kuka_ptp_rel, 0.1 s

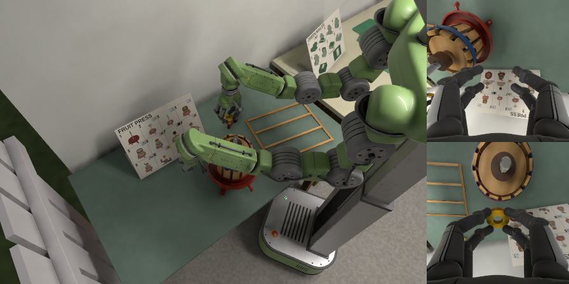R joints -27 12 61 43 111 158 87, 527 29 284, 0 0 -100, 63 78 0, 20, tips 19 -18 146, 18 18 145, -18 16 146, -18 -16 146. L joints 18 0 73 38 75 -140 -85, 561 268 269, 12 -31 -94, 63 76 -17, 51, tips 18 33 146, 18 -33 146, -18 -34 146, -18 33 146. Torso joints 825. Base. Camera 279 755 1220, 22 -51 -83, -92 -40 0

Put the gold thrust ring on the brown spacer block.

R: PTP_REL {A1 -1.78, A2 -0.99, A3 1.51, A4 -0.65, A5 0.73, A6 -0.86, A7 3.42}
R: GRIP(4.9)
L: PTP_REL {A1 0.05, A2 0.31, A3 -1.07, A4 0.86, A5 0.22, A6 -0.25, A7 0.19}
L: GRIP(51.1)
SET_torso({t1 1.5})
